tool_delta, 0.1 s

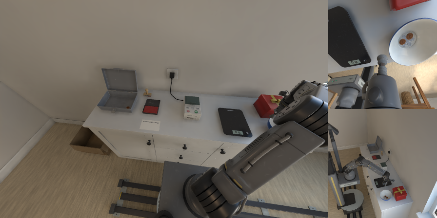R 622 513 369, -1 100 0, 99 1 -14, 40. Base. Head 8 50. Camera 628, 0 77 64, 100 0 0

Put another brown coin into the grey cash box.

R498551511499500500500 B500500500 E499500
